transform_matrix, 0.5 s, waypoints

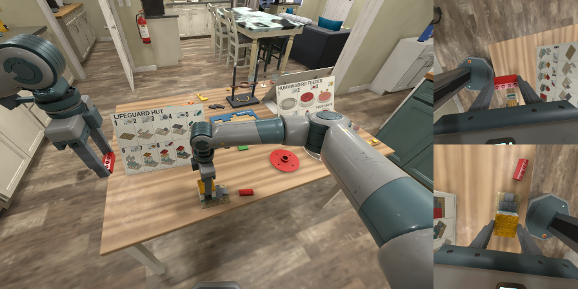R 512 44 109, 0 0 -100, -97 -26 0, 63. L 431 303 348, 0 0 -100, 96 27 0, 63. Base. Head 0 45. Camera 137 2 710, 71 0 -71, 0 -100 0
right matrix: 0.261 -0.965 -0.003 0.512 -0.965 -0.261 0.000 0.044 -0.001 0.002 -1.000 0.109; gripper: 0.063
left matrix: -0.268 0.964 0.002 0.431 0.964 0.268 -0.002 0.303 -0.002 0.002 -1.000 0.348; gripper: 0.063
base: 0.000 0.000 0.000
head: 0.001 0.781

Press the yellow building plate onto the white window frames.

right matrix: 0.261 -0.965 -0.002 0.512 -0.965 -0.261 0.001 0.045 -0.002 0.002 -1.000 0.106; gripper: 0.053
left matrix: -0.268 0.963 0.003 0.431 0.963 0.268 0.000 0.304 -0.001 0.002 -1.000 0.348; gripper: 0.053
